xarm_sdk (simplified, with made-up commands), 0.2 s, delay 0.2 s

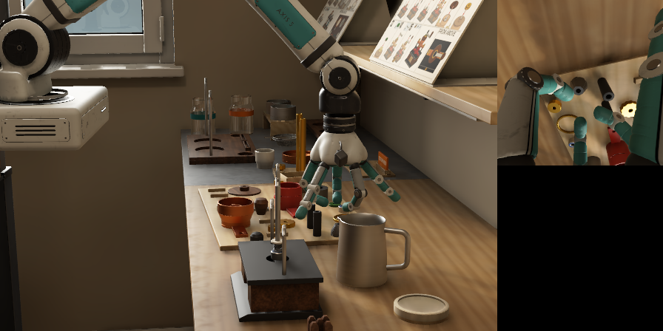R 641 -75 64, 0 0 -100, -53 85 0, 37, tips 0 -27 133, 113 -37 129, 16 21 132, -15 21 132, -111 -36 131. Base. Camera 471 -1559 488, 0 97 -22, 100 0 -1
arm.set_servo_cartesian([640.8, -74.6, 64.2, 179.8, 0.2, -148.2])
arm.set_gripper_position(198)
arm.move_thumb(0.0, -26.5, 132.5)
arm.move_index(113.3, -36.9, 128.7)
arm.move_middle(15.9, 21.2, 132.4)
arm.move_ring(-15.1, 21.5, 132.2)
arm.move_little(-111.2, -36.3, 130.7)
base.move(0.0, 0.0, 0.0)

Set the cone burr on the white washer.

arm.set_servo_cartesian([644.6, -76.4, 17.8, 180.3, 0.3, -148.2])
arm.set_gripper_position(201)
arm.move_thumb(0.0, -27.0, 132.5)
arm.move_index(113.9, -37.0, 128.0)
arm.move_middle(16.1, 21.6, 132.4)
arm.move_ring(-15.1, 21.6, 132.2)
arm.move_little(-112.7, -36.9, 129.0)
